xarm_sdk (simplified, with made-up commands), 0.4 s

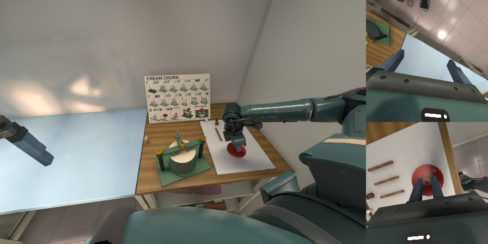R 324 -413 948, -14 -34 -93, -92 39 0, 22. L 338 214 1201, 0 0 -100, 0 100 0, 110. Base. Camera 106 -35 1411, 69 -31 -66, -42 -91 0
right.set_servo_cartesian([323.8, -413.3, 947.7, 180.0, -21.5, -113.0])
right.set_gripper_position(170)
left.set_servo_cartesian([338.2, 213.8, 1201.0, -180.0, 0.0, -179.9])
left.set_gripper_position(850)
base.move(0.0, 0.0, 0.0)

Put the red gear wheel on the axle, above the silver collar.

right.set_servo_cartesian([341.0, -381.1, 1029.4, 180.0, -21.8, -104.6])
right.set_gripper_position(0)
left.set_servo_cartesian([338.0, 214.0, 1200.8, -180.0, 0.0, -179.9])
base.move(-0.1, -0.1, 0.0)
